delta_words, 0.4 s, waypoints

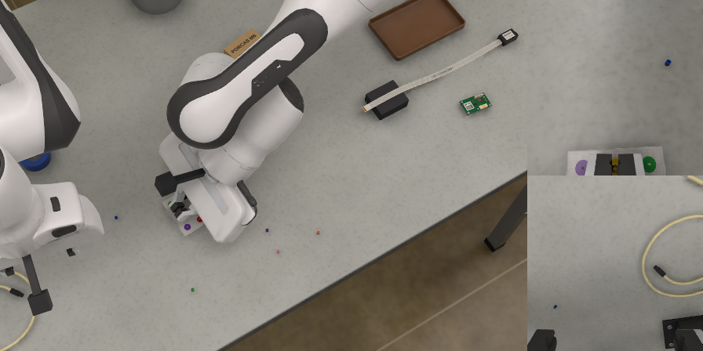R -296 1094 402, 4 100 -2, -95 3 -32, 80. L -111 1221 536, -62 69 -39, -53 0 85, 4. Camera 1248, 2 90 44, 100 -2 0

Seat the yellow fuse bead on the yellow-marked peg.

R right 0 L down 2 away 1 tipaway 0 open 1
